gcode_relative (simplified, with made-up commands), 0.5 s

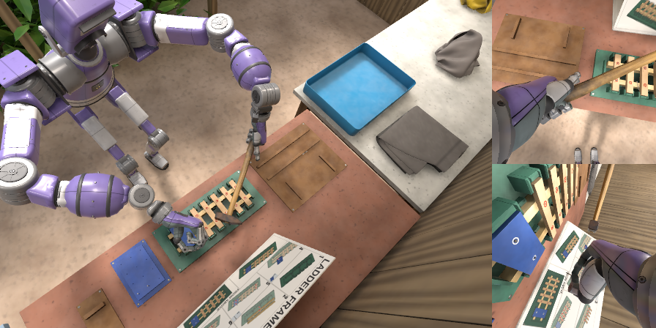R 767 -192 912, 78 -48 -41, 53 85 -1, 0, tips 18 40 106, 19 51 108, 6 45 64, -10 42 57. L 621 176 884, -44 -55 -71, -72 -26 65, 0, tips 64 -97 79, 22 -38 63, 5 -41 52, -12 -41 47. Base. Camera 902 -226 1770, -23 37 -90, 75 65 8

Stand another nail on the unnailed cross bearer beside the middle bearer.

T1 G91 G1 X-7.1 Y16.4 Z-2.8 A-0.6 B-2.6 C2.9 S0.4
T2 G91 G1 X7.8 Y4.7 Z-6.6 A0.7 B0.1 C0.5 S0.0
